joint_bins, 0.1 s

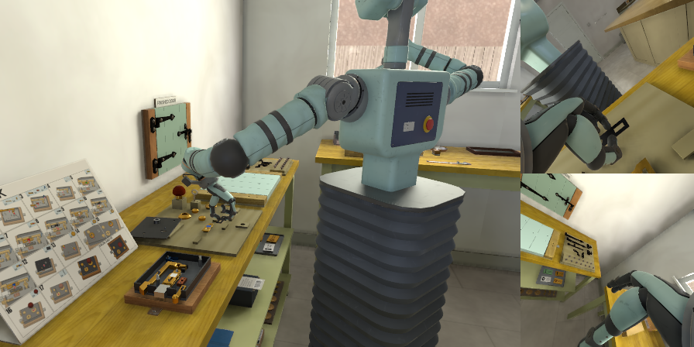R joints -13 98 42 114 122 -94 55, 367 -425 415, -1 0 -100, 100 0 -1, 81, tips 13 -10 103, 18 89 104, 3 90 105. L joints 9 64 -23 93 138 -130 -71, 257 411 41, -9 10 -99, 73 68 0, 5, tips 14 -24 91, 16 -48 92, 5 -37 58. Torso joints 390. Base. Camera -631 953 478, 76 -59 -27, -60 -80 2

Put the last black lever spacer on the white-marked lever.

128 128 128 128 128 128 128 255 128 128 128 128 128 128 128 128 128 114 134 141 129 131 124 119 0 128 128 128 128 128 128 128 128 128 128 128 128 128
